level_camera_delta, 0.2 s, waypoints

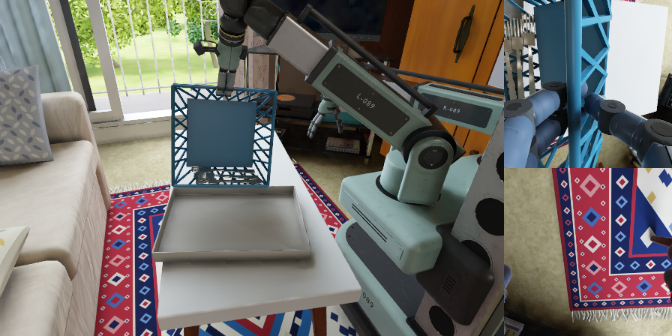R 323 576 1292, 0 100 0, -95 0 -31, 126, tips 0 -75 146, 12 74 147, -12 74 147. L -77 251 842, -20 89 40, -8 -42 90, 0, tips 0 5 143, 12 -9 148, -12 -8 147. Camera 991, 0 51 86, 100 0 0

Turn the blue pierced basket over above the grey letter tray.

R500500500500500500500 L499496477525500502501t500481491i500534477m500531480
